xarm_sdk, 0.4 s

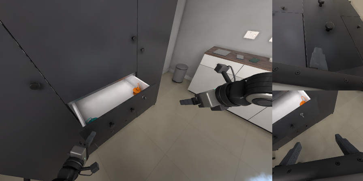R 424 -207 321, 56 26 -79, 42 -91 0, 94. L 309 246 134, 97 -4 -24, -22 21 -95, 0. Base. Head 6 42. Camera 123 8 623, 74 7 -67, 10 -100 0
right.set_servo_cartesian([423.5, -207.2, 321.2, -180.0, -38.2, 24.7])
right.set_gripper_position(725)
left.set_servo_cartesian([309.5, 246.5, 134.3, -104.0, 11.0, -95.3])
left.set_gripper_position(0)
base.move(0.0, 0.0, 0.0)
head.move(5.6, 42.0)

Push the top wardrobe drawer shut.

right.set_servo_cartesian([423.5, -207.2, 321.0, -180.0, -38.2, 24.7])
left.set_servo_cartesian([313.1, 250.8, 133.2, -104.3, 11.0, -95.4])
head.move(5.5, 42.0)
